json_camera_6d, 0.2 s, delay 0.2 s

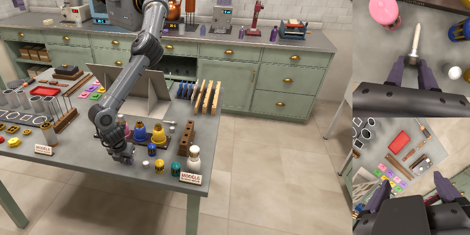R -856 -607 1269, 0 81 59, -69 -42 58, 94. L -211 182 989, 7 60 80, 97 14 -20, 32. Base. Camera 751, 0 -81 -59
{"right": {"position": [-0.856, -0.607, 1.269], "rotation": [-0.720, 0.409, -0.561, -0.694, -0.425, 0.581], "gripper": 0.094}, "left": {"position": [-0.211, 0.182, 0.989], "rotation": [0.232, -0.786, 0.573, 0.970, 0.144, -0.195], "gripper": 0.032}, "base": [0.000, 0.000, 0.000]}

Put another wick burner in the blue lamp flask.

{"right": {"position": [-0.856, -0.607, 1.269], "rotation": [-0.720, 0.409, -0.561, -0.694, -0.425, 0.581], "gripper": 0.094}, "left": {"position": [-0.209, 0.184, 0.990], "rotation": [0.231, -0.786, 0.574, 0.970, 0.143, -0.196], "gripper": 0.012}, "base": [0.000, 0.000, 0.000]}
